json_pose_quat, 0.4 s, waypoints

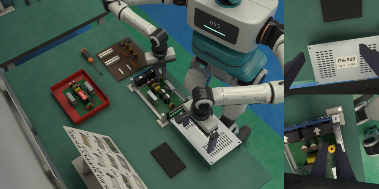R 312 -158 51, 0 0 -100, -80 60 0, 17. L 519 191 167, 0 0 -100, -25 -97 0, 128. Base. Camera 1035 475 1267, -40 -43 -81, -65 75 -8
{"right": {"position": [0.312, -0.158, 0.051], "rotation": [0.001, -0.448, 0.894, -0.001], "gripper": 0.017}, "left": {"position": [0.519, 0.191, 0.167], "rotation": [0.000, -0.992, 0.126, 0.002], "gripper": 0.128}, "base": [0.000, 0.000, 0.000]}

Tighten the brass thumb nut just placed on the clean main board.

{"right": {"position": [0.311, -0.158, 0.052], "rotation": [0.000, 0.018, 1.000, -0.001], "gripper": 0.000}, "left": {"position": [0.519, 0.191, 0.168]}}
